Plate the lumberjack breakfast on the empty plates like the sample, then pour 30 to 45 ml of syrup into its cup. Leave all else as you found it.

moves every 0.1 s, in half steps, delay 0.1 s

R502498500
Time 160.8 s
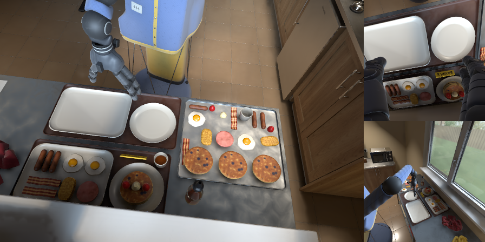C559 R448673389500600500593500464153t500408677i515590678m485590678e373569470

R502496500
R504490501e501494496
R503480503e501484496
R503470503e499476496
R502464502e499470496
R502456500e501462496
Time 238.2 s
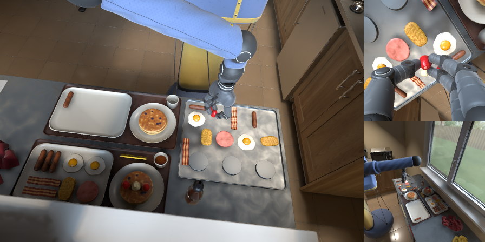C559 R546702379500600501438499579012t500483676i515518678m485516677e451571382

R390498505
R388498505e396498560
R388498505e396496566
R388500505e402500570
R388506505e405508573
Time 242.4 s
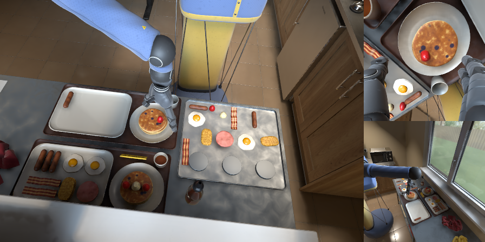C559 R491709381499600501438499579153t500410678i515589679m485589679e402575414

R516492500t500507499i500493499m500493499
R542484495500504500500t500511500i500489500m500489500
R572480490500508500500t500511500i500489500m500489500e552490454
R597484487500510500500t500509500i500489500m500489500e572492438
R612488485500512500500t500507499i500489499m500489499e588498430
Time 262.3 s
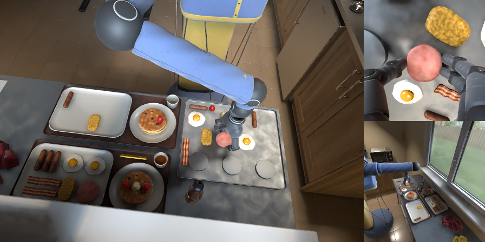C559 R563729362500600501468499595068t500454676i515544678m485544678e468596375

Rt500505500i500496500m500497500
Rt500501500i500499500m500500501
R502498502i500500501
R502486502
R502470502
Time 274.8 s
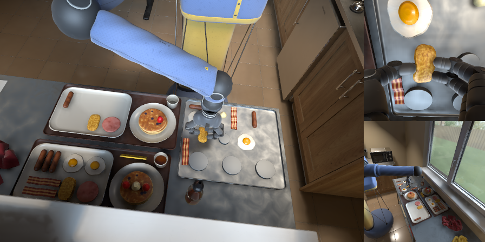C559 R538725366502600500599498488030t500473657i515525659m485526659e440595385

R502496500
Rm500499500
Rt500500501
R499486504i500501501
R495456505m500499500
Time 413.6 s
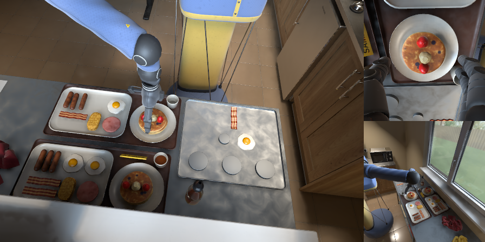C559 R482708382500600502520498598148t500413678i515584680m485584680e394579422

Rt500496499
R504496501t500501500i500498500m500498500
R521490497500502500500t500511500i500489500m500489500
R547480490500506500500i500488500m500488500e530488468
R575480484500508500500t500510499i500490499m500490499e554486445
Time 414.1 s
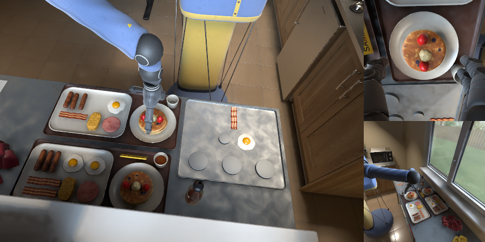C559 R485707381500600502521498598144t500416678i515582679m485582679e395579421

R597484479500510500500t500508499i500490499m500490499e567494431
R608492478500512500500t500507500i500489500m500489500e577502425
R612496477500514500500t500506500i500488500m500488500e583504425
R610496478500514500500t500506500i500488500m500487500e584506431
R612496477498516500500t500507500i500488500m500488500e591508433
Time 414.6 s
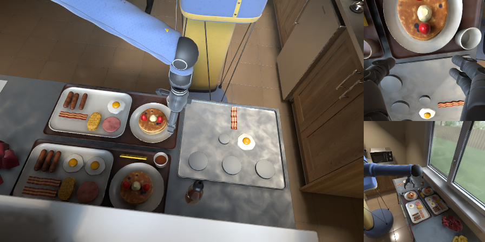C559 R511705375500600502532498595114t500428677i515564678m485565678e414577403

R610498478498516500500t500508500i500488500m500488500e588514440
R610498478500516500500t500509500i500488500m500488500e591512443
R610498478500516500500t500509500i500490498m500490498e588512448
R610498476498516500500t500509500i500495500m500495500e591512453
R608498478498514498500t500510499i500497498m500497498e587514461
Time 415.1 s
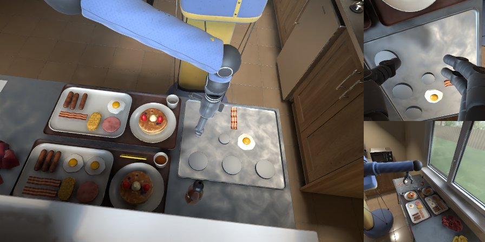C559 R539705369500600502546498589084t500441677i515547677m485547677e440579386

R608498478498514498500t500509500e592512464
R610498478498516500500t500499500i500498499m500498499
R610498478500516500500t500502500i500497499m500497499e604500468
R610502478500514500500t500505498i500500501m500501500e613482473
R610506476498514500500t500504500i500498500m500499500e608486478
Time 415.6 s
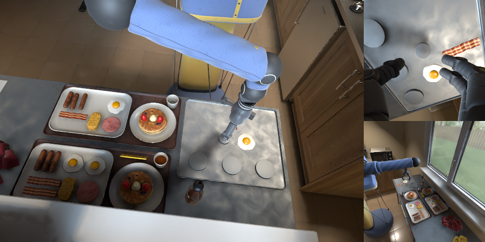C559 R568705362500600502558498582073t500448677i515544676m485544675e466580376

R604514477498512500500t500504500i500498500m500498500e601510482
R597524479498512500500t500502499i500501500m500501501
R573532486498510498500i500502500m500501500
R545538494498506498500
R519528498
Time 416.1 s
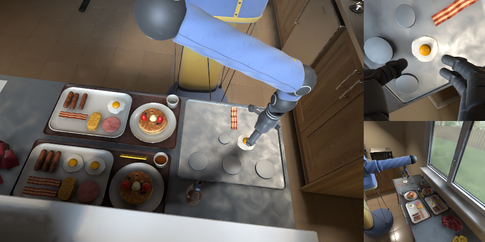C559 R591712357500600502566498575068t500454675i515544676m485544676e493583371

hold
R502500502498500500500
hold
hold
R492514508
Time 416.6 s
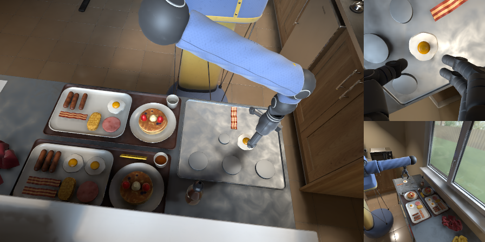C559 R593715357501600501566498575069t500454675i515545676m485545676e495586371

R480536516
R477554519
R484558515
R494552509e504534499
R499538504
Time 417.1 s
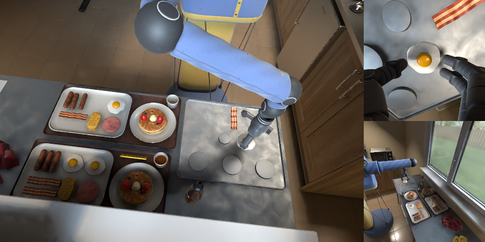C559 R589726360501600502566498575069t500454675i515545676m485545676e492593371

R502520502
Rt500502496i500498496m500498496
R501510504t500506491i500489484m500490484
R502516502t500512485i500488485m500489485
R502516502t500512488i500490490m500491490
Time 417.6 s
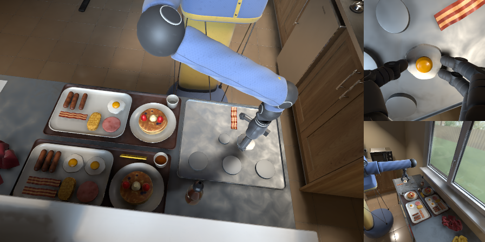C559 R588731360500600501566499575058t500457668i515537666m485537666e493595371

R502512502t500508498i500500502m500500502
R502506502i500498502m500497502
Rt500508501i500494500m500493500
Rt500509498i500493497m500492496
Rt500508497m500493496
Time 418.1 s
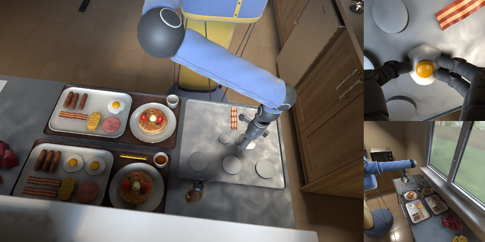C559 R589733360501600501566499575043t500467662i515533663m485532663e493597371

Rt500507495i500490495m500490495
Rt500508495i500490497m500490497
Rt500505496i500493498m500493498
Rt500502499i500497500m500497500
Ri500499500m500499500
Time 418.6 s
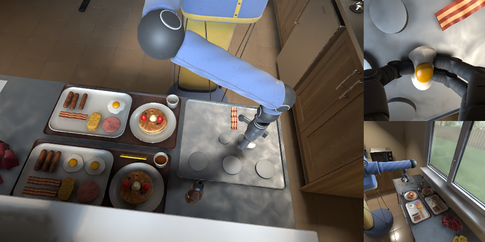C559 R588734360501600501566498575029t500473658i515525659m485525659e493598371

Rt500501500m500499500
R502486502i500499500
R502472502t500502499
R502452500
R503438503t500502499
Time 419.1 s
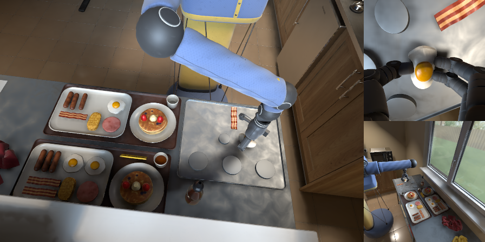C559 R588730360501600501566499575033t500471659i515526660m485526660e492596371

R503450503
R502476500t500502500m500499500
R502496500
hold
Rt500502499m500498499
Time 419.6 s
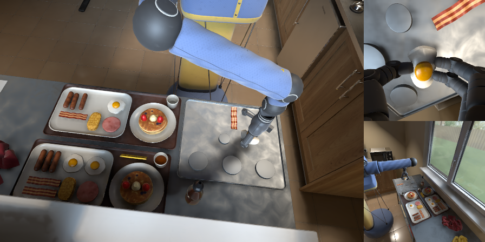C559 R589722360501600501566499575035t500470660i515526661m485527661e491591371

hold
hold
R497476503
R488444506e485460503
R469424511
R443422518
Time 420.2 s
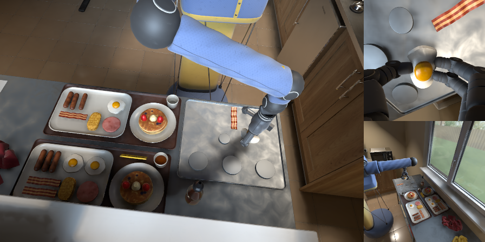C559 R587717360501600501566498575035t500469660i515526661m485527661e489587371

R417440524
R402454527e400466522
R396472532e400476526
R394484533e399484530
R394492533e398494534
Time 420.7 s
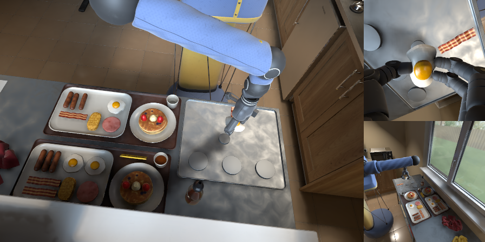C559 R566703366501600501566499575035t500469660i515526661m485527661e466576376

R392496531e399496538
R394498531e400498543
R394498533e397500548
R394498533e395500554
R392496533e400498559
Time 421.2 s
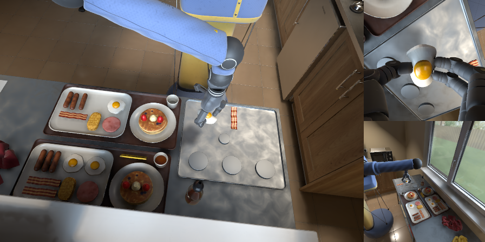C559 R537703374501600501566499575035t500469660i515526661m485527661e439574387

R394496533e403500564
R392496533e397500573
R392496531e404502577
R392498533e407504581
R394498533e408506588
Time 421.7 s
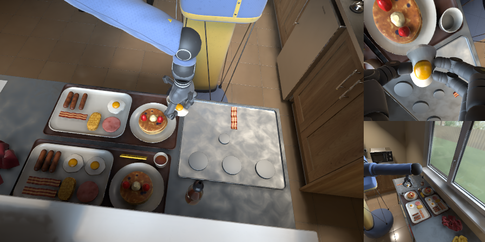C559 R508702382501600501566499575035t500469660i515526661m485527661e412573405

R394496533e413508593
R392496533e414510599
R394496531e421512601
R392496531e424514608
R394498533e432516609
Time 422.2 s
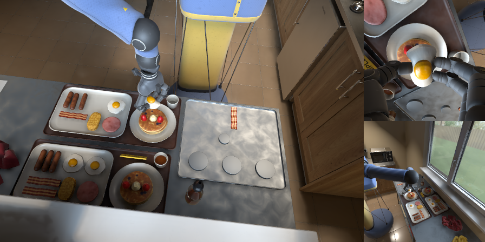C559 R479702390501600501566498575035t500469660i515526661m485527661e388575430

R392496533
R392496533
R392496533
R394498531
R394502531e465524609
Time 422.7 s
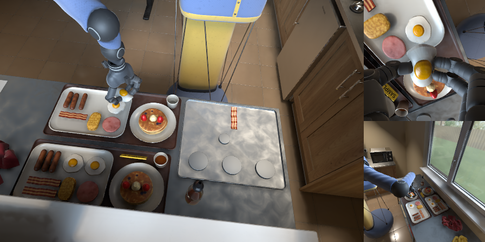C559 R450702398502600501566498575035t500469660i515526661m485527661e371580461

R394508531
R396520532
R403536531
R423548523
R454556514
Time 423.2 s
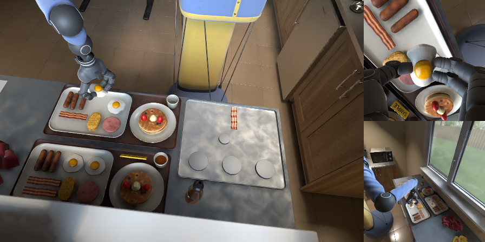C559 R422707406502600501566498575035t500469660i515526661m485527661e363588489

R480558508
R497554503
R502552502
R502552502
R503546505
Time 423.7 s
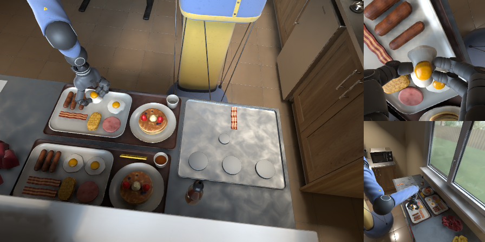C559 R415722408501600502566498575035t500469660i515526661m485527661e363591490

R502534502
R502518502
R504504501
R504494501t500501502i500501502m500500502
R502488500t500493511i500509510m500506507
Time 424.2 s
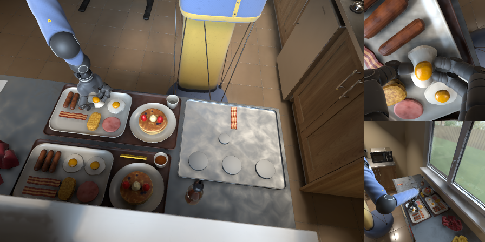C559 R415731408501600501566498575035t500469660i515527661m485527661e364593486

R502482502t500485514i500520515m500518514
R502480502t500483513i500514511m500520514e499508514
R502482500t500484507i500511507m500516509e500508510
R502486502t500487503i500509505e501504504
R502486500t500496500i500505502m500501501e502500502
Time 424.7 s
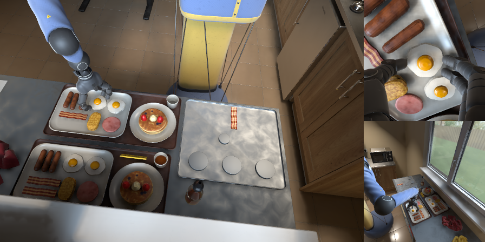C559 R416727408501600501566499575075t500451676i515546676m485550678e363594489

R502486500t500503499i500501500m500499500
R502470502t500503500
R502450500
R504454501
R503476503
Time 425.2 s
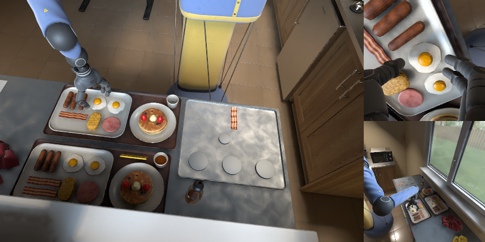C559 R415721408501600501566499575081t500448677i515551678m485551678e363593491

hold
hold
R510472500500504500500t500505499i500495498m500495499
R525448500500508500500t500511491i500488488m500488489
R555438494500512500500t500512487i500488486m500488487
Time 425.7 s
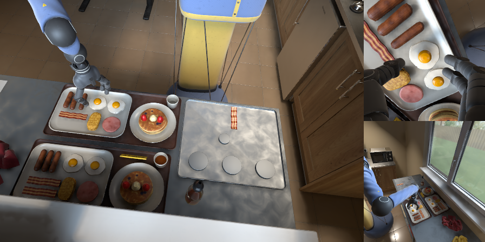C559 R416717408501600501567499574079t500449677i515549678m485550678e363593492

R582446490502512500500t500512485i500488486m500488485
R601462488502514500500t500510490i500489492m500490491e515480425
R610474486500516500500i500490496m500490495e520478414
R610486486500516500500m500493498
R609492488500516500500t500502499
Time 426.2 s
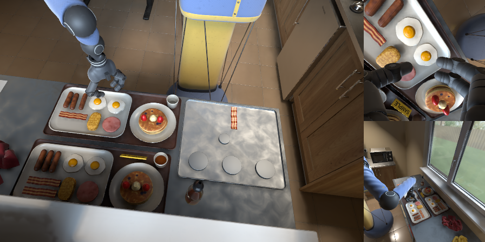C559 R437705405500600501576499565040t500467659i515529660m485530661e366588478

R609496488500518498500t500503500
R611498489500520498500t500495503i500499500m500499500e540490398
R609498488500520498500t500504500e546490398
R609496488500518500500t500504499e553492395
R611498489500518500500e559496395
